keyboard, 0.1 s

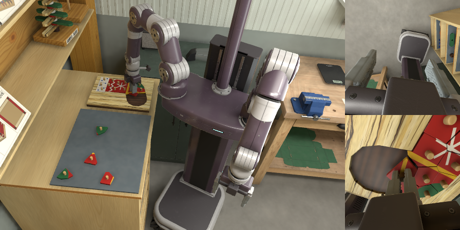R -139 1079 1222, 0 100 0, -57 0 82, 11. L 264 892 491, 0 100 0, -89 0 45, 94. Base. Camera 1127, 5 72 69, 100 -7 0

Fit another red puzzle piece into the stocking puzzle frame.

R> f2 x11
